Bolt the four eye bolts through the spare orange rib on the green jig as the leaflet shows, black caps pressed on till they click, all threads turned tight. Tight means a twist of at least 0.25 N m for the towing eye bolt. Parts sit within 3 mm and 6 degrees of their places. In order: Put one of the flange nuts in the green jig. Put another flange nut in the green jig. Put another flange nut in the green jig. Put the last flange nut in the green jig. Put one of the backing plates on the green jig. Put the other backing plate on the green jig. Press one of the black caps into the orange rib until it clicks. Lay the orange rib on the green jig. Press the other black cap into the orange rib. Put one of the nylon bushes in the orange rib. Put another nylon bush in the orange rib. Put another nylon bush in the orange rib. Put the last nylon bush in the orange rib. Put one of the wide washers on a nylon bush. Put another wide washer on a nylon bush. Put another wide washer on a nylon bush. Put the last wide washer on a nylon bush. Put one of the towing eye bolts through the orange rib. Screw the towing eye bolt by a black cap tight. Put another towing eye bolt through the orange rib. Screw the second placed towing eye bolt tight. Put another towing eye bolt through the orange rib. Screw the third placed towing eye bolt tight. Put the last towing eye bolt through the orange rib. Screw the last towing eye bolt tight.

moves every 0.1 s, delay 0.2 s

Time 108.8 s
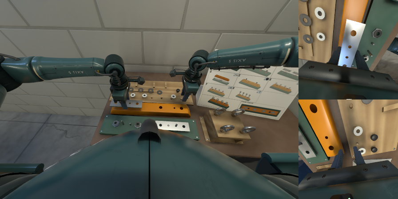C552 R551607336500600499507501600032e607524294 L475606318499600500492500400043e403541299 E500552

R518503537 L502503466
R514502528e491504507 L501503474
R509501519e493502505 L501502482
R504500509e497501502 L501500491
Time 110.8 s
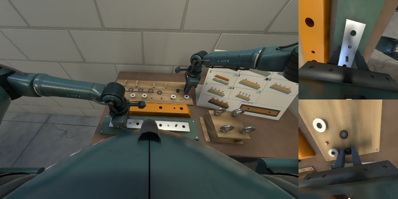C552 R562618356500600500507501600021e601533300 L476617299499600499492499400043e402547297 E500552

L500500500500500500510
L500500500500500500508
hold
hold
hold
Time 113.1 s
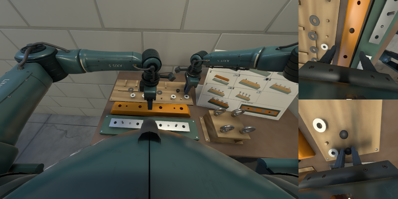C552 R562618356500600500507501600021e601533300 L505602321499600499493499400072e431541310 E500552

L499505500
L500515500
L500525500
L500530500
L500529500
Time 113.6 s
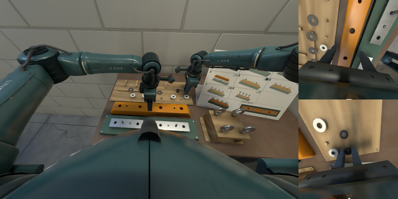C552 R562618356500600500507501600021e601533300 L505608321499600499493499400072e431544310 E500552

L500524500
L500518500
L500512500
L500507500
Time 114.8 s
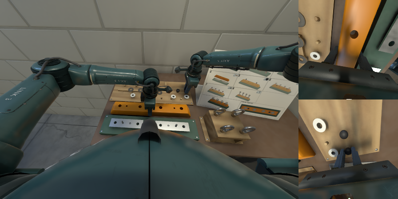C552 R562618356500600500507501600021e601533300 L505620321499600499493499400058e432550310 E500552

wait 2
L500491500
L500482498
L500469489e497480502
L499462476e493479501
L498463467e493483500
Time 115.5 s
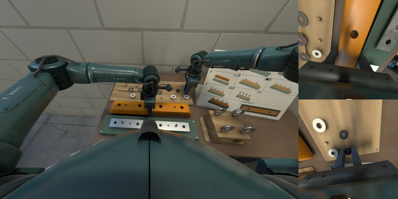C552 R562618356500600499507501600021e601533300 L505616320499600499493499400058e432549310 E500552

L497469463e495485500
L497478464e497489499
L498487468500501500500e498494500
R500500500 L498495475e500497500
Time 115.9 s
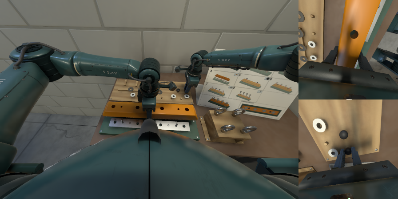C552 R562617356500600499507501600021e601533300 L503601305499600499493499400058e429540310 E500552

L498502482e502502500
L500500492e501501500
Le501500500
hold
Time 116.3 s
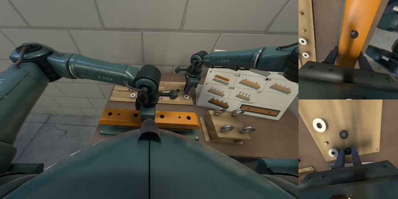C552 R562619356500600499507501600021e601534300 L503602297499600499493499400058e429542310 E500552

hold
L500502499
L500506499
L500509499
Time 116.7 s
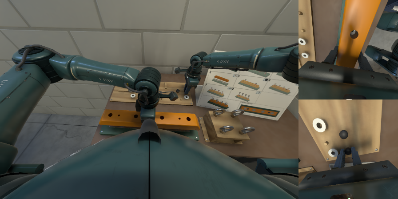C552 R562619356500600499507501600021e601534300 L503603297499600499493499400058e429542310 E500552

L500508500
L500509500
L500508500
L500506500
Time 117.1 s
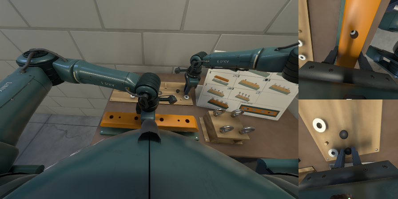C552 R562619356500600499507501600021e601534300 L503607297499600499493499400058e429544310 E500552

L500504500
hold
hold
hold
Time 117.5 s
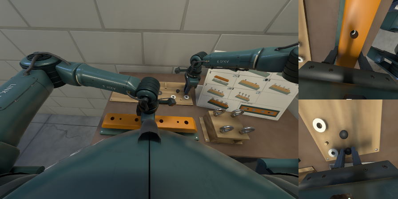C552 R562619356500600499507501600021e601534300 L503610297499600499493499400058e429546310 E500552

R500490500 L500500500500500500510
R499480498 L500500500500500500507
R495474489
R491474478 L500498499
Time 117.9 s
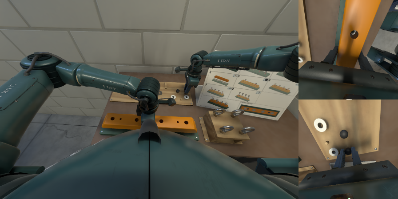C552 R562615356500600500507500600021e602532299 L503610297499600499493499400068e429546310 E500552

R486476468 L500486499
R483479461 L498473502
R482484458 L489470516
R481486457e508485490 L480476531500500500475
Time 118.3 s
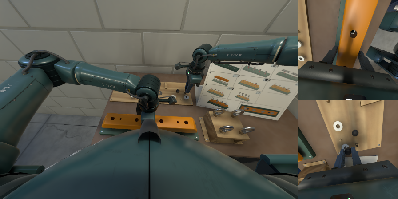C552 R556605344500600500507500600021e607525295 L503605297499600499493499400065e429543310 E500552

R480488455 L473484543
R479489455 L471490548
R480492455 L470494549
R480493455 L469496550
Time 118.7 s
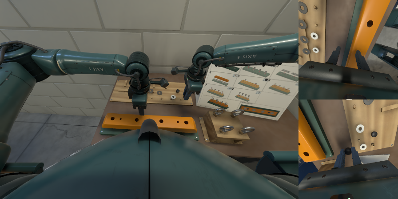C552 R549601327500600500507500600021e610520292 L494597311500600499493499400042e421539308 E500552

R481494457e496490500 L469497550
R481495459 L470496549
R484497463 L473496544
R486498469 L477496537
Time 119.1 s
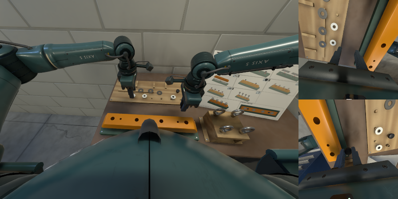C552 R541598309500600500507500600021e609517291 L482596332499600499493498400040e412538304 E500552

R490500477 L484497527
R493501483 L489498519
R496500491 L495499509
hold
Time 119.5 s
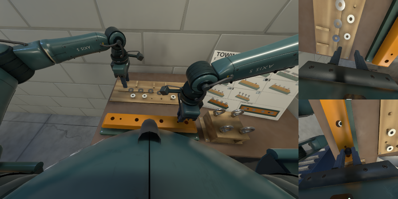C552 R536597296500600499507500600021e605515293 L473594347500600499493499400040e411538304 E500552

hold
L500500500
R500501501
R500504500
R500508500
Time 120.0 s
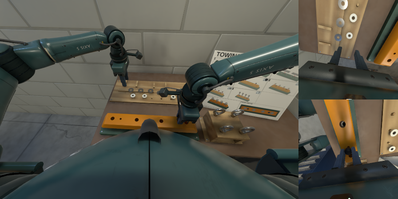C552 R535597295500600499507501600021e605515293 L472594347499600499493499400040e411538304 E500552

R500508500
R500506500
R500504500
R500503500
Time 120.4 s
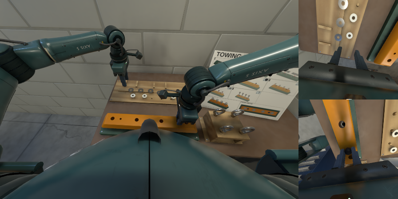C552 R535600295500600499507501600021e604516294 L472594347499600499493499400040e411538304 E500552

hold
hold
hold
R500503500
R500506500e497500502
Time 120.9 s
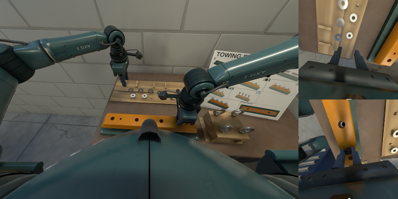C552 R535601295500600499507501600021e604517295 L472594347499600499493499400040e411538304 E500552

R500508500
R500507500
hold
R500505500
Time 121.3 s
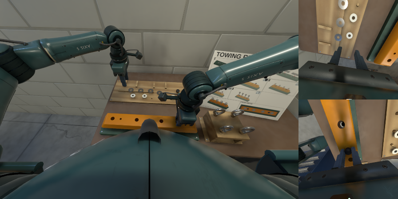C552 R535603296500600500507500600021e603517295 L472594348499600499493499400040e411538304 E500552

R500505500500500500500
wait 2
R500503500500500500510
R500500501500500500508
R500499501
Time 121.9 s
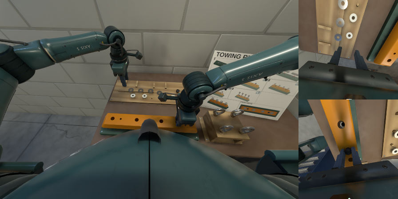C552 R535603296500600500507500600021e603517295 L472594348499600499493499400040e411538304 E500552

R500496500
R500489500
R500483500500500500471
R500487500
